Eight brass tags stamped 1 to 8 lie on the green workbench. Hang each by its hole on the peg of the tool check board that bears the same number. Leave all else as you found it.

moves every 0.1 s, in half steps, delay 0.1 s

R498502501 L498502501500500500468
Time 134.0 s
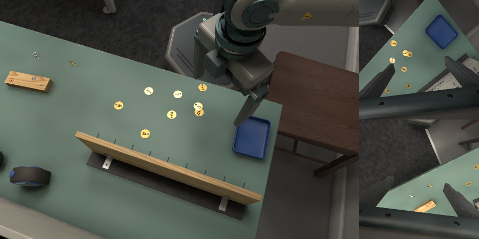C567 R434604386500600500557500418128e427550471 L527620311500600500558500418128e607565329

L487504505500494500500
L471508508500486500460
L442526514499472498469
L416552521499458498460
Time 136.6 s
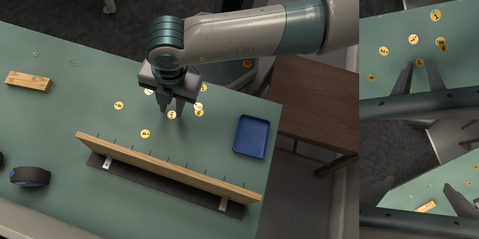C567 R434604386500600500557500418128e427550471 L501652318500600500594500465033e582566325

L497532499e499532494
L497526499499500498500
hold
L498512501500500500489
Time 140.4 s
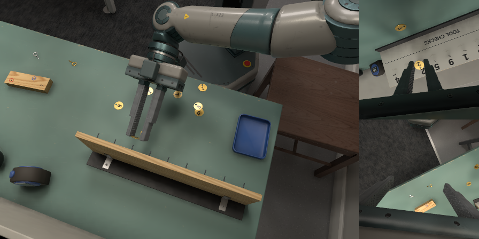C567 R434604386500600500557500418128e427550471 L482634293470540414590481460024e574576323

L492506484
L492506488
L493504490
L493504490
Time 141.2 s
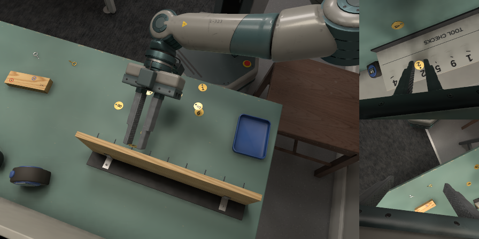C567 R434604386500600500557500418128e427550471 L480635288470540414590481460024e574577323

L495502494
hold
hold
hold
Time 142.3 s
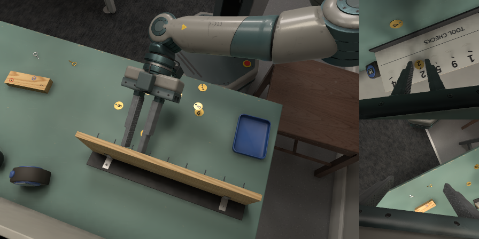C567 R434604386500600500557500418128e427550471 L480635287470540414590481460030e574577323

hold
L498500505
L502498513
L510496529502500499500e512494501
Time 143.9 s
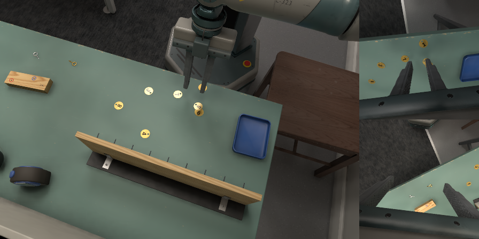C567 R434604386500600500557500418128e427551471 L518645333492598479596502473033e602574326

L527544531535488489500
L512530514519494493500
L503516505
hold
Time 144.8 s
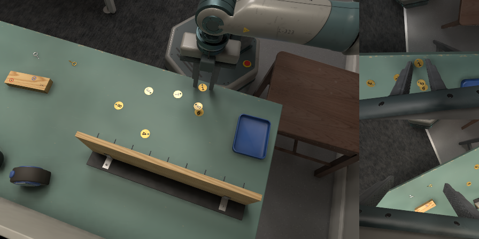C567 R434604386500600500557500418128e427550471 L523653339499600500598501480033e605579326

L498520501
L496512500
L496510502500500500489
hold
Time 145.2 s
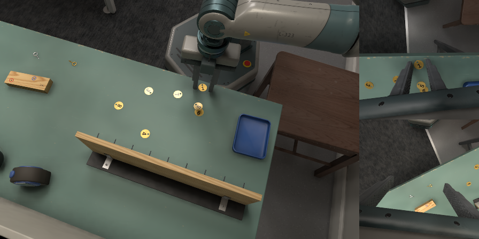C567 R434604387500600500557500418128e427550471 L523656339499600500598501480032e606580326

hold
hold
L496510500
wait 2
L494502501498506501500
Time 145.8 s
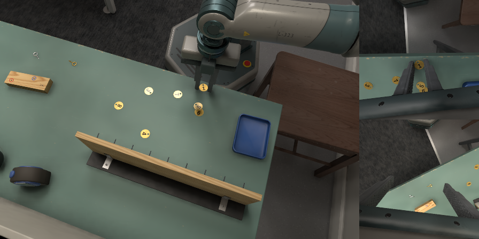C567 R434604387500600500557500418128e427551471 L524656339499600500598501480024e605580326

L494492496496514500500
L492474488487540502500e513490504
L493458481479566502500e519486506
L492450471470586502500e524488508
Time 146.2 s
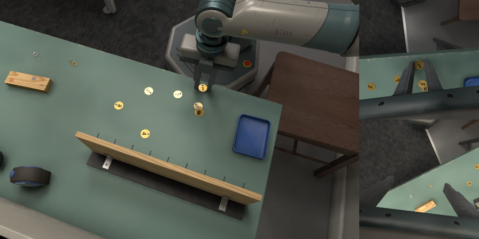C567 R434604386500600500557500418128e427551471 L523654338499600497595500470024e605579326

L491454460465596498500
L488460450462598492500
L488466446460598487500
L486470442459598481500
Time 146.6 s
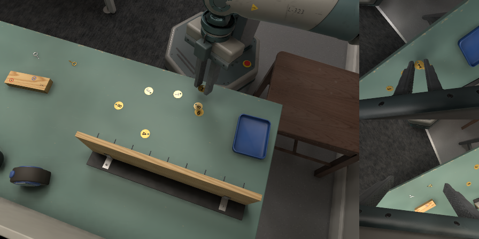C567 R434604386500600500557500418128e427550471 L522645331492597479563488424024e607577327

L486472442457596477500
R496502502 L485476440454594472500e523504506
L487478439452592468500e524506508
L486480438451590462500e522504507
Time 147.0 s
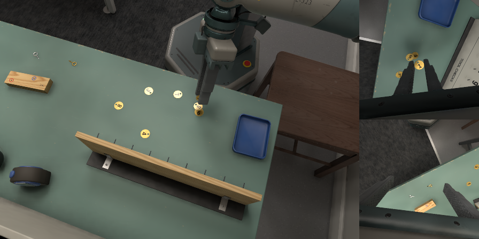C567 R434604386500600500557500418128e427550471 L520640320486590460506460408024e609577327

L484482438449586459500
L484484438448582455500
L484486438446580451500
L485488436445576445500
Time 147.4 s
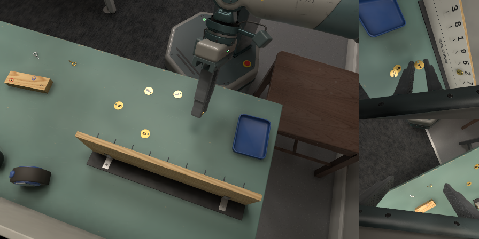C567 R434604386500600500557500418128e427551471 L518636309480579442448441438024e611577328

L483490437443572442500
L481492438443568437500
L481494438442564435500
L481496438441560434500e512528501
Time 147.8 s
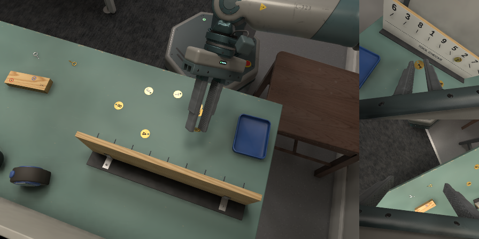C567 R434604386500600500557500418128e427551471 L515634297475564427411455491024e612579328

L482498439440556432500e512530501
L485500445447546437500e507528501
L485502454456534449500e509526500
L487502466472520467500
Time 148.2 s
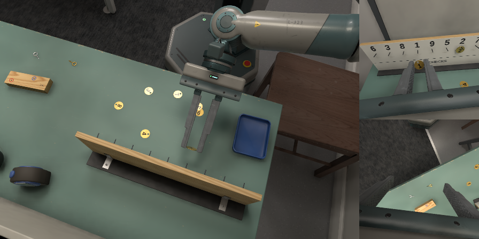C567 R434604386500600500557500418128e427550471 L512634286471547417406500533024e611583327

L489502479486510485500
L493502490
hold
L498502501500500500500
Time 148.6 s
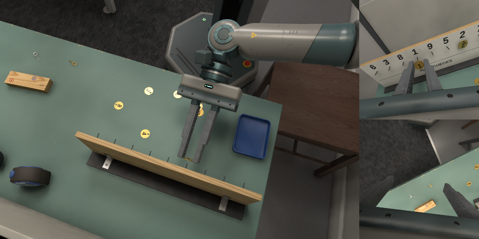C567 R434604386500600500557500418128e427550471 L511634281470540414410519540024e610584327

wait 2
L496500497
L495500494
L493500490
L493502490
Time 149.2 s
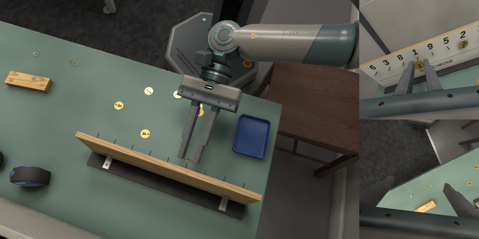C567 R434604386500600500557500418128e427550471 L511634280470540414410519540024e611585327

L492502488
L492502488
L493502490
L494504492
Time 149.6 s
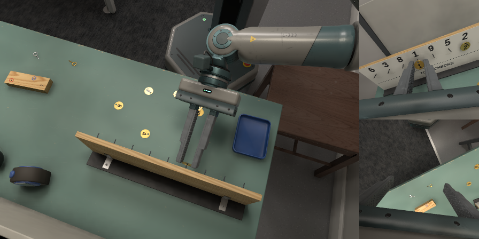C567 R434604386500600500557500418128e427550471 L510634278470540414410519540024e610584327

hold
L496502497
hold
hold
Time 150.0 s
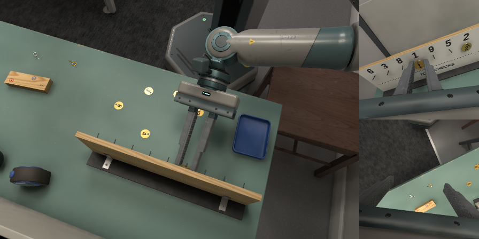C567 R434604386500600500557500418128e427550471 L509634277470540414410519540024e609584327

L498500501499500498506
hold
hold
hold
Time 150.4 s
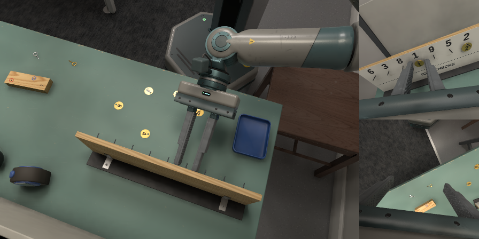C567 R434604386500600500557500418128e427550471 L509634277470540413410519540030e609584327

L496502502
L500500509
L501498520503500501500
L504496543508498503500
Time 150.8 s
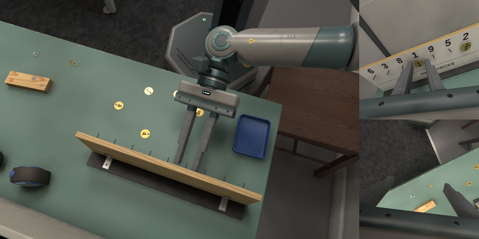C567 R434604386500600500557500418128e427550471 L510634277470540414411519540030e609584327

L498494566516494505500
L485500593535486511500
L468508613557478515503
L454516625573468519500e431454488
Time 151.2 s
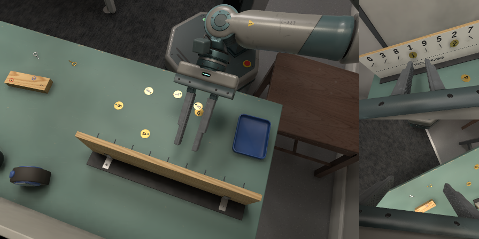C567 R434604386500600500557500418128e427550471 L509634290472551419408508538033e608583326

L444522628581460517500
L436528625582452514500
L432536621582448510500
L429544615581444504500
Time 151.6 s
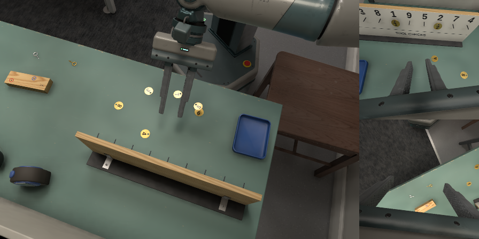C567 R434604386500600500557500418128e427551471 L499638313482582446402485511033e592575324

L429548611578444498500e404498497
L437552596571444493500e412508500
L448554574560450490500
L466548547543464491500
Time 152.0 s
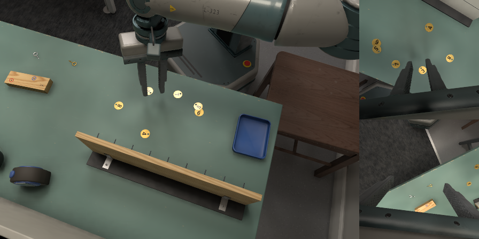C567 R434604386500600500557500418128e427550471 L488646331496599485405491470033e573573323

L481536525524480494500
L492522511510490497500
hold
hold
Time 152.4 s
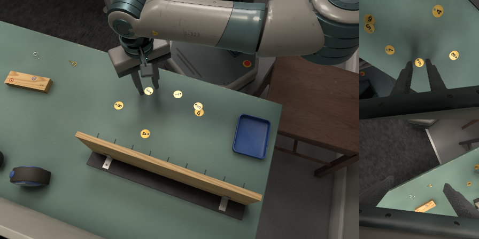C567 R434604386500600500557500418128e427550471 L484652336500600500410500457033e566577324

hold
hold
L497510499502502499500
L496520497
L496524500501502497500
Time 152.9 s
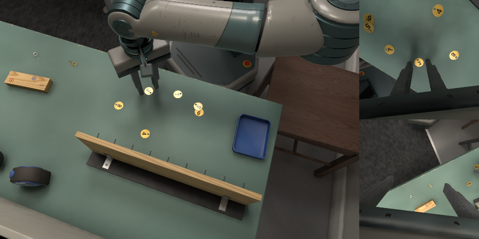C567 R434604386500600500557500418128e427550471 L484653336500600500410500457033e566577324

L496522500
L498514501
hold
hold
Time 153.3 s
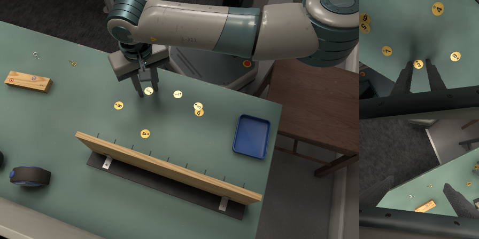C567 R434604387500600500557500418128e427550471 L484655336501600500409501458033e565578324

hold
L498508501501500497489
hold
hold
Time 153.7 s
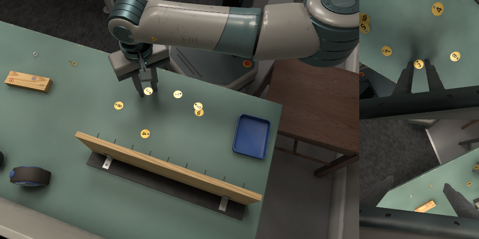C567 R434604386500600500557500418128e427550471 L484656336501600500409501458024e565579323

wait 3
L502498499498502501500
L506482495493506504500
L518460482483514506500
L531442468475522508500
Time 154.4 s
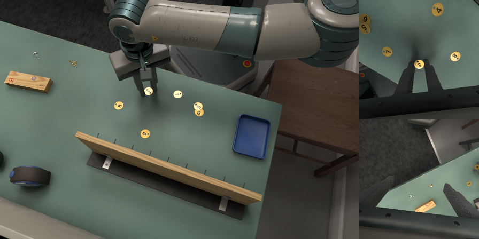C567 R434604386500600500557500418128e427551471 L484655335500600499409500459024e566578323

L547440456466530508500e580474499
L558448443461534507500
L564458436457534504500
L565466433458534501500
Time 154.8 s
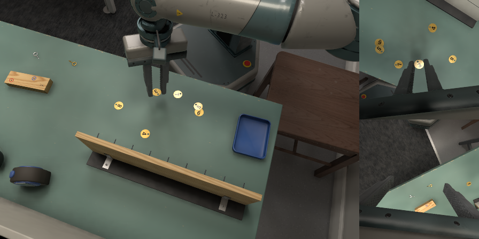C567 R434604386500600500557500418128e427550471 L492644328493598480404488476024e578574323

L565470430457532500500
L566474428456532498500
L565478426456530498500
L564482424455530496500
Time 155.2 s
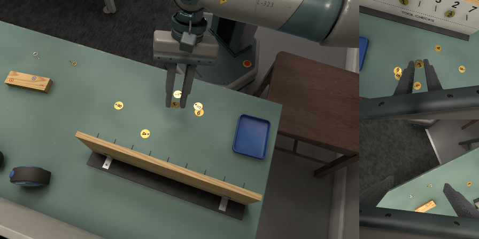C567 R434604386500600500557500418128e427550471 L505638315485589456401484501024e596576324

L564486422453528492500
L562486423451526492500
L560488420450526490500
L557492419452524489500
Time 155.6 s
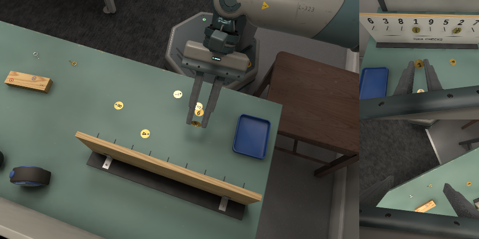C567 R434604386500600500557500418128e427550471 L517635301478574436403491523024e614582328

L553494414451522487500
L546496415452520486500
L536500421458516488500
L522502430465512489500
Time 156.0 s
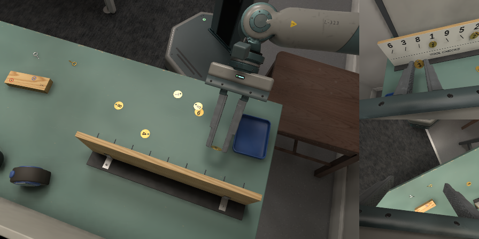C567 R434604386500600500557500418128e427550471 L528633285472553420408508537024e629590335

L508504446477508494500
L498504465487504497500
L495502482
hold
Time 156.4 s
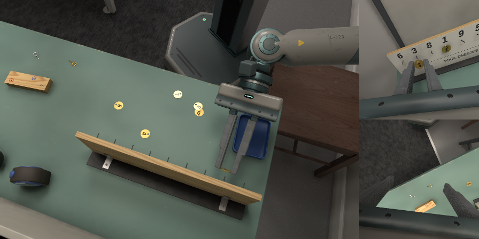C567 R434604386500600500557500418128e427550471 L531634274470541414411519541024e633592337

hold
hold
L496502497
L495502496
L494502492
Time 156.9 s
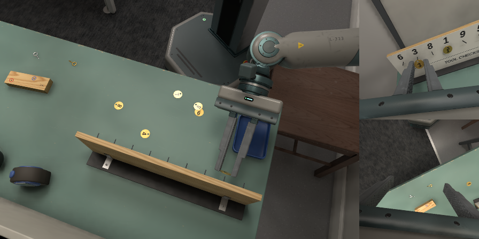C567 R434604386500600500557500418128e427550471 L531634273469540414411519541024e633592337

L493502490
L492504488
L494504488
L494504488
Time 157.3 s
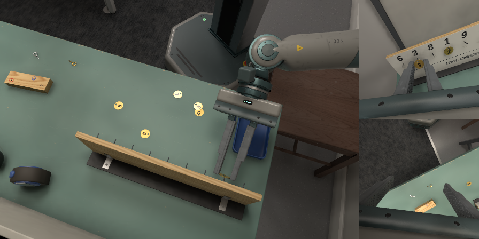C567 R434604386500600500557500418128e427550471 L530634271469540414411519541024e632591336

L495502489
hold
hold
hold
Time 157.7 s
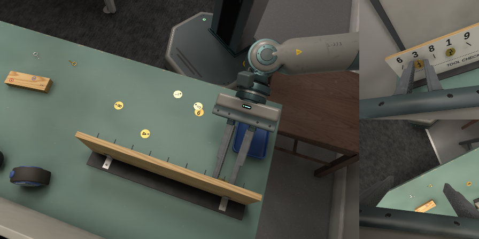C567 R434604386500600500557500418128e427550471 L529635269469540414411519541024e631591336

L496502500500500500506
hold
hold
L498500501
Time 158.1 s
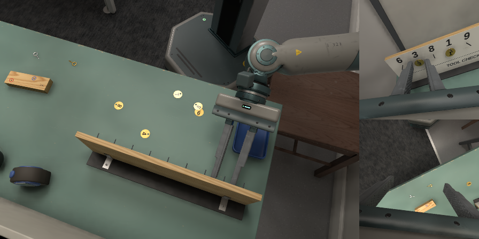C567 R434604386500600500557500418128e427550471 L529635269469540414411519541030e631591336

L499500503
L500498509
L501496520
L499496537505496502500
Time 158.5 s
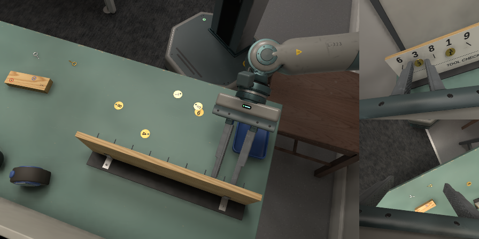C567 R434604386500600500557500418128e427550471 L530635270469540414411519541030e632591336

L491496552515492508500
L468500564536482522500
Re510498488 L444506569556468534503e442470469
L421514570568456541500e409452459
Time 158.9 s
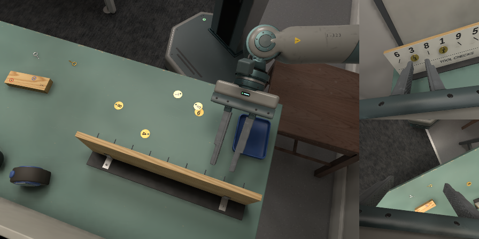C567 R434604386500600500557500418128e427550471 L528634278471547417408509537030e630591335

L411518564576446542500e393448458
L409522558576438538500e389450463
L407524555576432533500
L405528551573428528500
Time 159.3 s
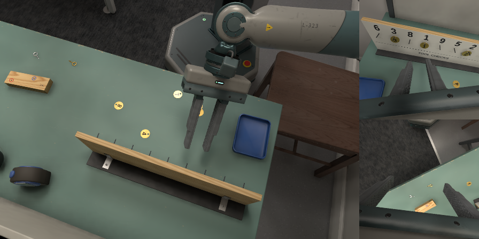C567 R434604386500600500557500418128e427550471 L513637290478574436404474502033e611581327

L405532547572424522500
L406538544567420513500
L408542540564418507500
L419546535556422500500e385506499
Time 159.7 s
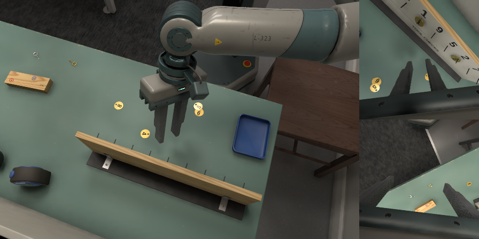C567 R434604386500600500557500418128e427550471 L497643298489594467421472445033e587576323

L435544527549430495500
L459538517533450494500
L478530509521470496500
L493518504508486498500
